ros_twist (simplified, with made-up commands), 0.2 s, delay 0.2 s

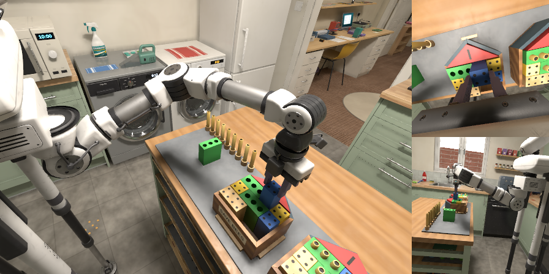R 669 -360 168, 0 0 -100, -1 -100 0, 38. Base. Camera 316 -536 606, 45 63 -63, 83 -55 4

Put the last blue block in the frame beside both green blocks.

twist: {linear: {x: 0.000, y: -0.001, z: -0.084}, angular: {x: 0.00, y: 0.00, z: 0.00}}
gripper: {position: 0.029}
cmd_vel: {linear: {x: 0.000, y: 0.000}, angular: {z: 0.00}}
